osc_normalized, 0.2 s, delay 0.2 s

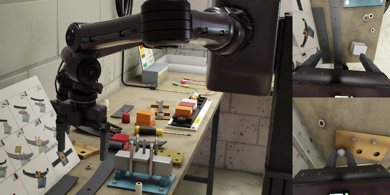R 632 -31 41, 13 8 -99, -98 17 -12, 26. L 395 353 164, 1 0 -100, -99 14 -1, 110. Base. Camera -37 1423 609, 24 -94 -25, -96 -26 5

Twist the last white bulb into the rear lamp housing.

[-0.003, 0.000, 0.001, 0.008, -0.005, 0.000, 0.67, 0.000, 0.002, -0.001, 0.000, 0.000, 0.000, -1.00, 0.000, 0.000, 0.000]
